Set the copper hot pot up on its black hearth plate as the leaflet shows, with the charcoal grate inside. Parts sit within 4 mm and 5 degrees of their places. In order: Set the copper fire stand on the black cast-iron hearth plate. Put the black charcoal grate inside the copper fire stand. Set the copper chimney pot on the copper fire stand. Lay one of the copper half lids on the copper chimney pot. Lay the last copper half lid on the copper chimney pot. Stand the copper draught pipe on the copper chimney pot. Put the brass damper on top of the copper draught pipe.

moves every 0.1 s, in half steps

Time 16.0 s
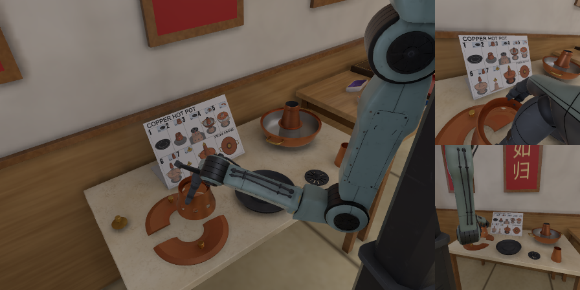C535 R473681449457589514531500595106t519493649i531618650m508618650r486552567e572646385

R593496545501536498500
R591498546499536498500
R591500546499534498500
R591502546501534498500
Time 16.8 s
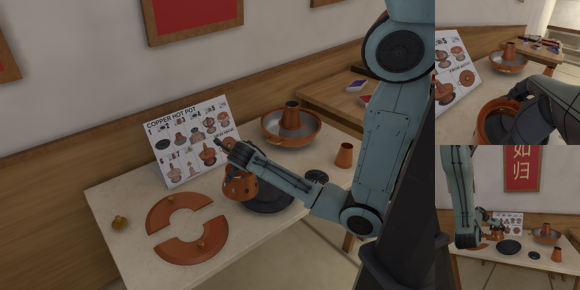C535 R513683470470590532574501567106t519493649i531618650m508618650r486552567e581646381

R590514548499534498500
R587520547501530498500
R580526543501522498500
R570530537501514498500
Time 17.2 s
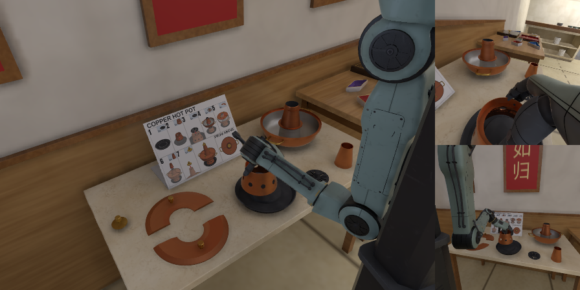C535 R532688480477590537585501552106t519493649i531618650m508618650r486552567e581646379

R548534524501508498500
R525534510
R511520501
hold
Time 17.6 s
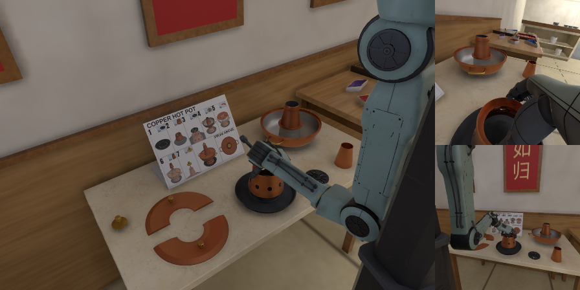C535 R537694483478590538587500550106t519493649i531618650m508618650r486552567e582646378

Rt501535503i498476502m500480500
R500498500
R500500500
R498510501502500499500
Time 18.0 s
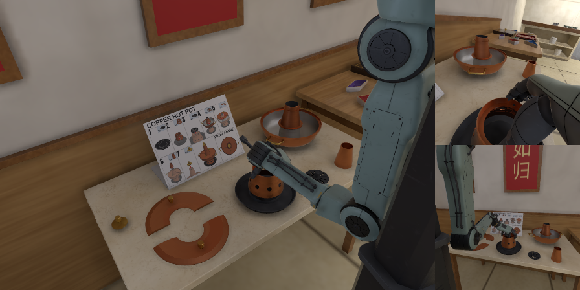C535 R537695483479590538587499550106t519493649i530618650m507618650r486552567e582646378

R498520501504500501500
R499522498
R499520498
R500518500
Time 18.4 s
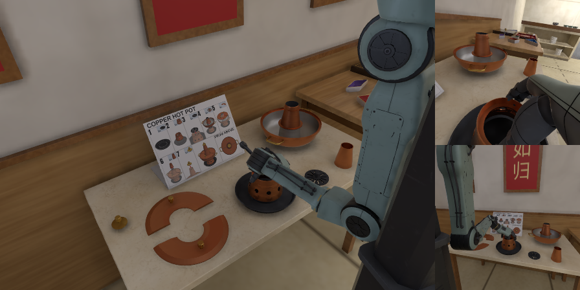C535 R537700483478589540587499550106t519493649i530618650m507618650r486552567e582646377

R500514500
R501514498
R499512498
R500506500
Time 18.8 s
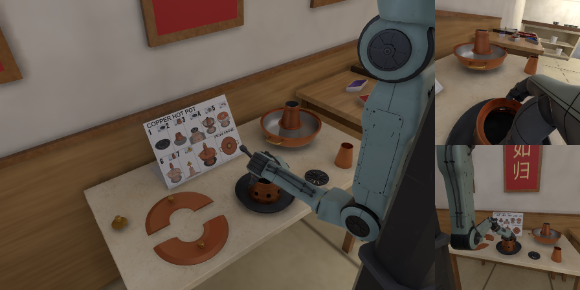C535 R537703483478589540587499550106t519493649i530618650m507618650r486552567e582646378

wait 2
R502500499t500521503i499484502m501488500
Rt500509502i500494501m500495500
Rt500501500i500501500m500501500
R499500498t500501500
Rt500501500i500501500m500501500
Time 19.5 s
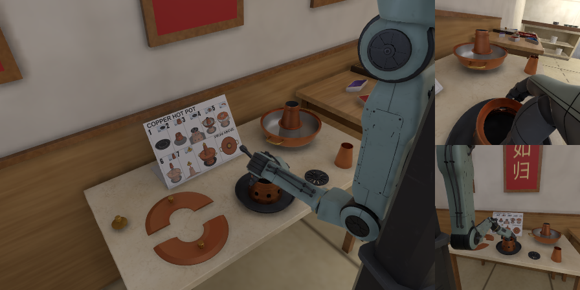C535 R537703483478589540587499550109t519491648i531619650m507619650r486552567e582646378

Rt500499500i500501500m500501500
Rt500497499i499503500m500503500
Rt501497499m500506500r500498503
Ri499501501r501497507
Rr501497508
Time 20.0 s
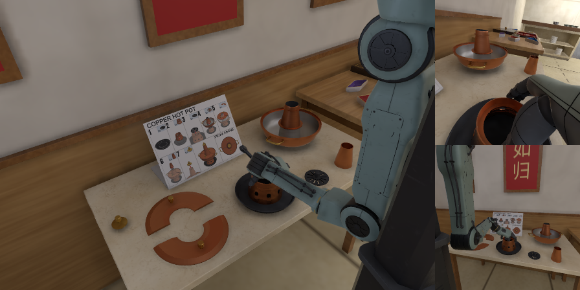C535 R537703483478589540587499550115t519488647i530623650m508625650r486550570e582646378

Ri501502500r501498508
Ri501502499
Rr500500504
hold
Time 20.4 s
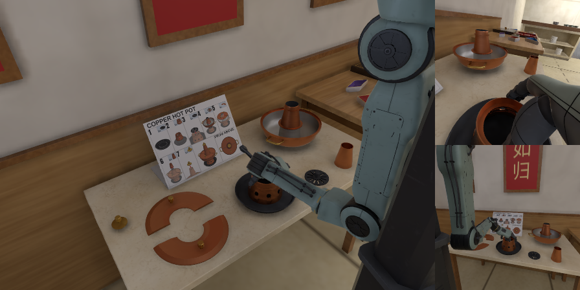C535 R537703483478589540587499550115t520487647i531623650m508626650r487548578e582646378

Ri500503499
hold
Ri500505498
hold
hold
Ri500505498
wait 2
Ri500503499m501500500
Ri500502499
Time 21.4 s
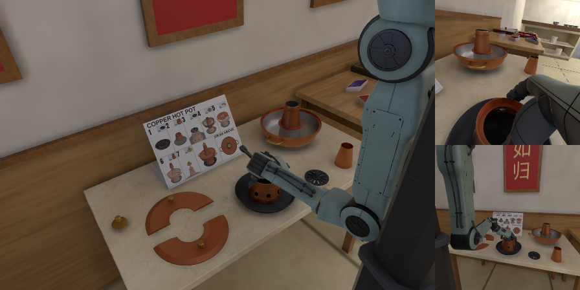C535 R537703483478589540587499550115t520487647i530624649m508626650r487548580e582646378

hold
R500494500i500501499
R500474500
R507454502t500507502i500502500m500498500
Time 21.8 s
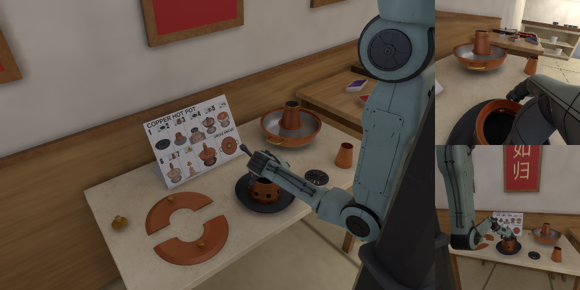C535 R537701483478589540587499550115t520487647i530621650m508626650r487548580e582646378

R532444512t500511501m500495499
R560450521t500513501m500491499
R582468528499502498500t500512500m500490500
R596488532500504494500t499511500m500489500
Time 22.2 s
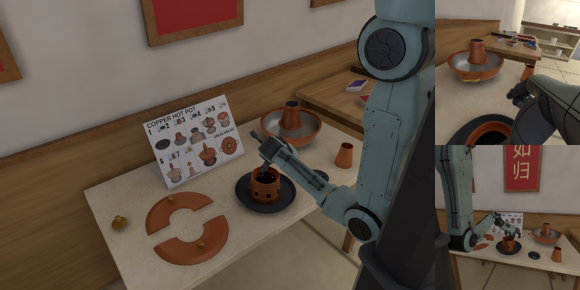C535 R549691487478590539587499550100t520501649i530624649m508617649r487548580e583645374

R598502534500508492500t499511500m500489500
R596512534499510490500t500511500m500489500
R594520535499512490500t500511500m500490500
R594528533497512490500t500511500m500490500
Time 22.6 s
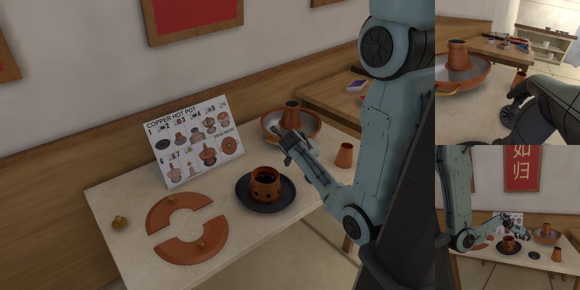C535 R571693495486591539589495545079t519515649i530624649m508603650r487548580e580645373

R591536531497512490500t500510500m500489500
R587542531497510490500t500507500m500489500
R578548527500506492500t500507500m500489500
R563554520501504496500t500498500i500495501m500499500
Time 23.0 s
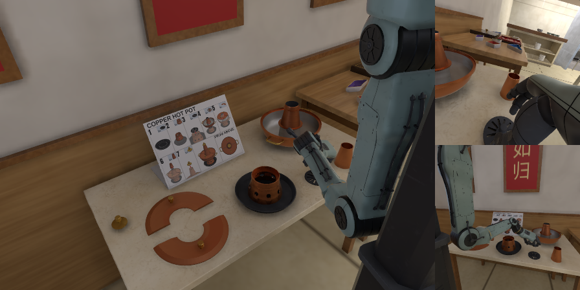C535 R590702501493592537592491539062t519525649i530624649m508589650r487548580e578646379

R539550514t501511497i500487502m500495498r500500498
R516542506t500498500i500496500m500498500r499500500
R504524501t500500501i500497499m500496500
Rt500498501i500497499m500498501r500500501
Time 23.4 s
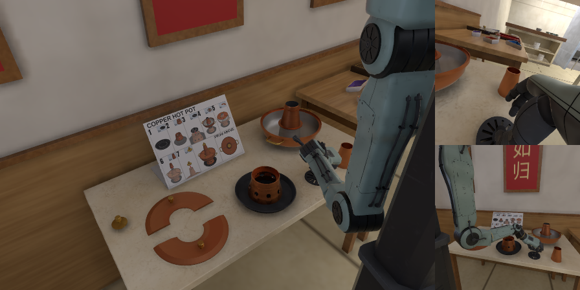C535 R596711503494592538592490538055t519527649i530616650m508586649r486548579e577646381

Rt500501500i500492500
Rt500502500i500490500
Ri500490500
Ri500490500
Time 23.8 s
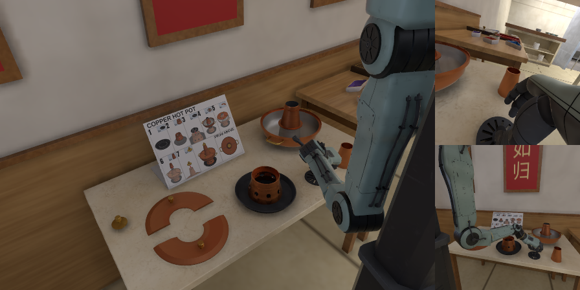C535 R596711503494592538592490538047t520528649i530605650m508584650r487548580e577646381

Ri501490500
Ri501489500
Ri500489500
Ri500489500
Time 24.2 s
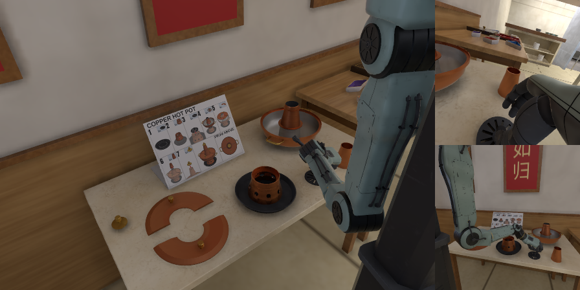C535 R596711503494592538592490538040t519529649i531591650m508584650r487548580e577646381

Rt501512497i499496499m500494498r500500499
R500506500t500500499i500499500m500500501r500500501
R500520500t500497500i500498500m500501501
R502530499r500500501
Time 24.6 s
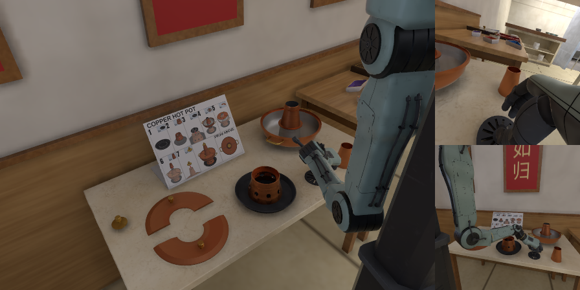C535 R596713503494592538592490538034t520531648i531586650m508583650r487548580e577646382

R502532499
R499526498
R499520498
R500514500
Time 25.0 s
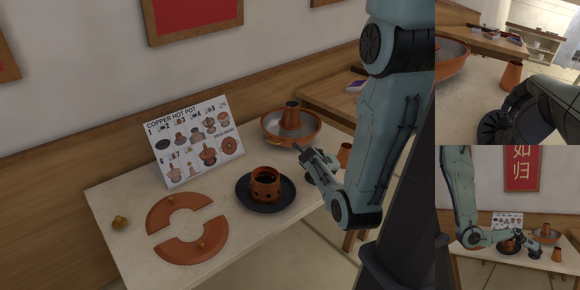C535 R596718503494592538592490538036t519529648i531584650m508584650r487548580e577646383

hold
hold
Rt500501500i500499500m500498500
Rt500505500i500496500m500495500
Ri500496500m500494500
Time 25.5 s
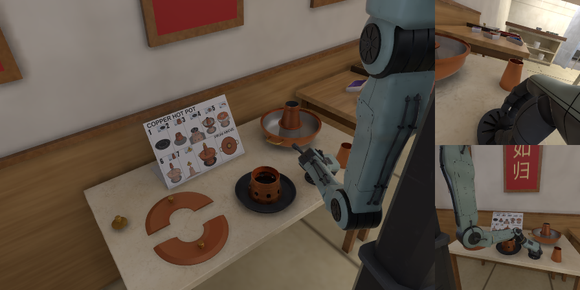C535 R596719503494592538592490538033t520530648i531582650m508581650r487548580e577646384

Ri500496500m500494500
Rt500503500i500496500m500494499
Rt500503500i500496500m500494499
Rt500503500i500496500m500495500
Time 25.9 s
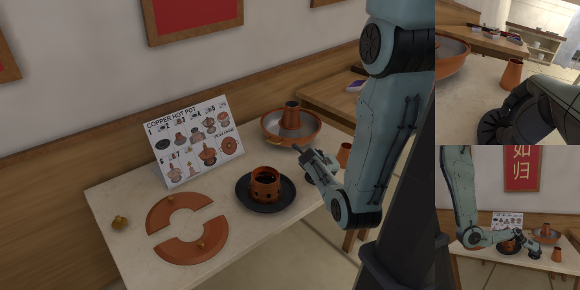C535 R596719503494592538592490538022t520534649i531577650m508574649r487548580e577646384

Rt500499500i500496500m500496500
Ri500496500m500496500
Ri500495500m500495500
Ri500495500m500495500
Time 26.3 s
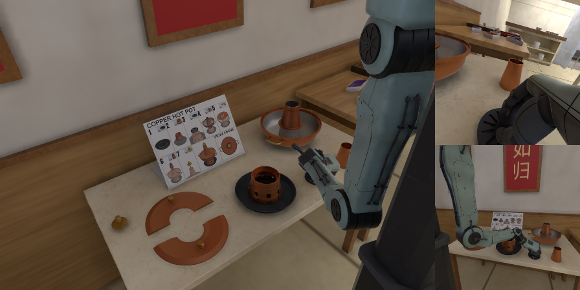C535 R596719503494592538592490538018t520533649i531572650m508569650r487548580e577646384

Ri500495500m500501500
Ri500495500
Rt500504499i500499499m500497499r500500499
Rt501510498i499496498m499493498r500500497
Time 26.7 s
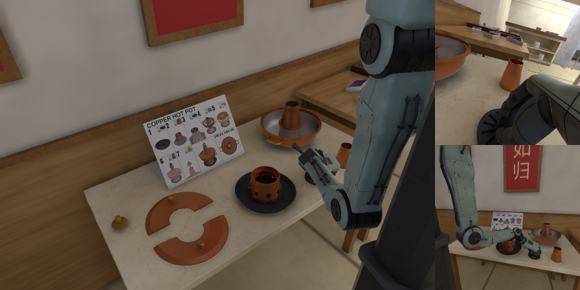C535 R596719503494592538592490538016t520533648i531568650m508569650r487548580e577646384

Rr500500496
Rt501511498i499495498r500500496
Rt501513497i498494498m500494498r500500496
R500490500m500494497r500500497
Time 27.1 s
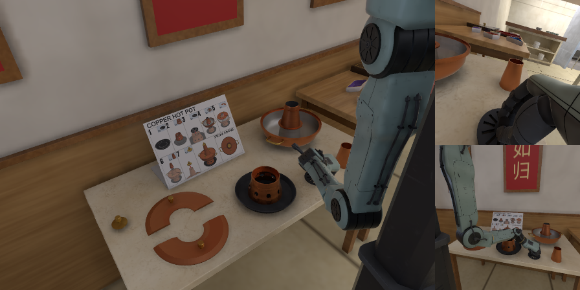C535 R596719503494592538592490538013t520535648i531568650m508566650r487548575e577646384

R498478501r500500497
R491462498t501514496i499492497m500493496r500501497
R481448493t501516495m500492496r500501497
R463436487t501518495i499491497r500501497
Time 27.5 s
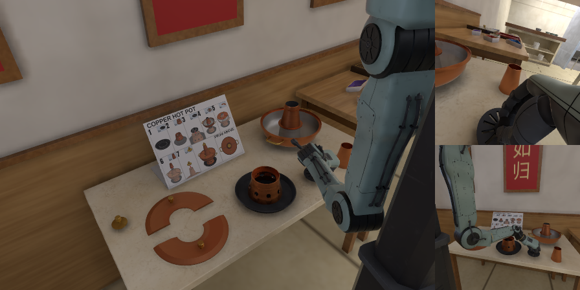C535 R594712502494592538592490538013t520535648i531568650m509566650r487549571e577646381

R443428482498498501500r500501497
R432430477498496499500m499491496
R425434477498494499500i498492497r500501498
R419440476496494501500
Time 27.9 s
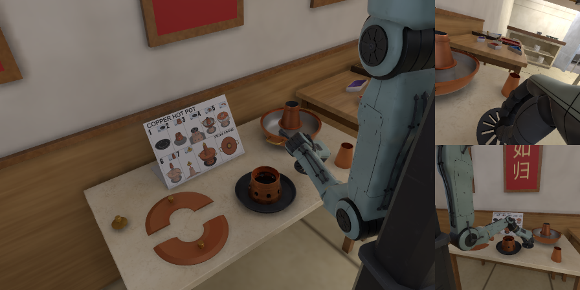C535 R579697497495593537591489540012t520535648i531568650m509566650r487550568e579646377

R416444473496494501500
R414450471496492501500
R410456472496492501500
R407464471496494501500
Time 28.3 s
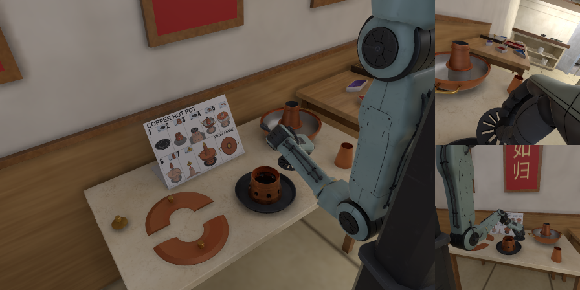C535 R560686491493594534589490545012t520535648i531568650m509566650r487551567e580646378

R405472470496494501500
R410490472496494501500
R420510474
R445524482
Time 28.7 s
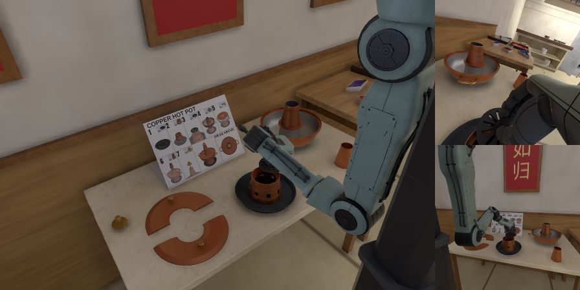C535 R541684484492594533587490548012t520535648i531568650m509566650r487551567e577646383

R471530491498498501500
R489520497
R498506499
hold
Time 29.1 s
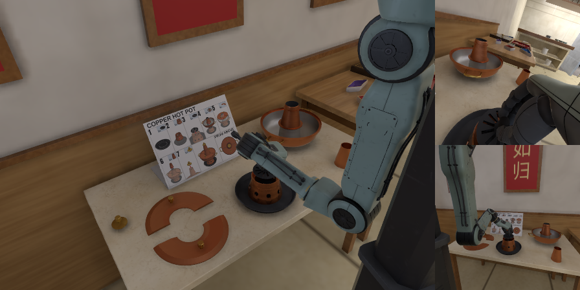C535 R537689483492594532587491548012t520535648i531568650m509566650r487551567e576646384

hold
R501510502497500505500
R503524503496500507500
R502526501497500505500
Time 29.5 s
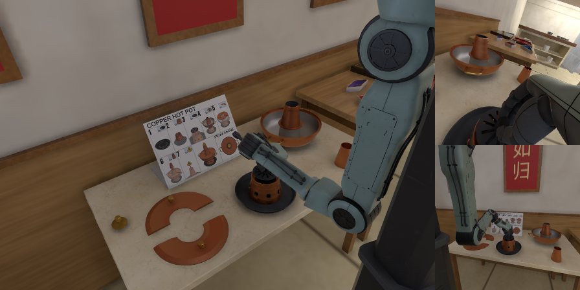C535 R537692483489595530587494549012t520535648i531568650m509566650r487551567e576646384

R500522500
R499518498
R499516498
R500514500
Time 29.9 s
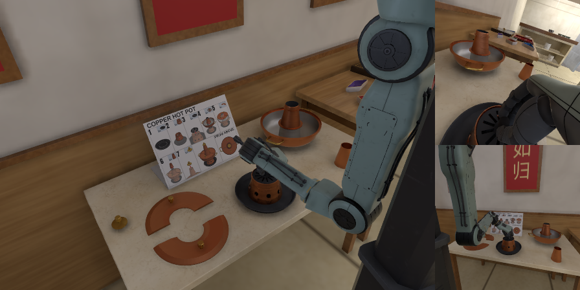C535 R537697483489595530587495549012t520535648i531568650m509566650r487551567e577646384

R502514499
R500508500
Ri498493497r500501500
hold
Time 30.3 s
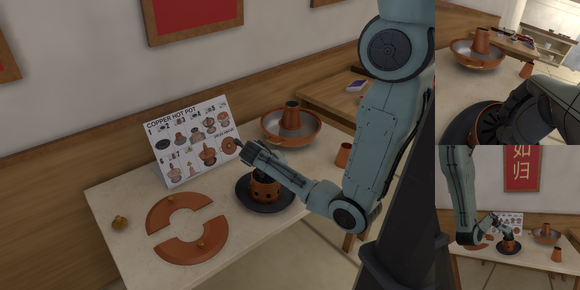C535 R537699484489595530587495549012t520535648i531568649m509566650r487551567e576646384

hold
R502500499t500509498i499497499m499495498
Rt500499500i501500500m500499500r500499500
Rm500501500
R499500498i500501500
Rt500500499m500501500
Rt500499500i499501500m500502500
R500500500t500495500i500505500m500506500r500500501
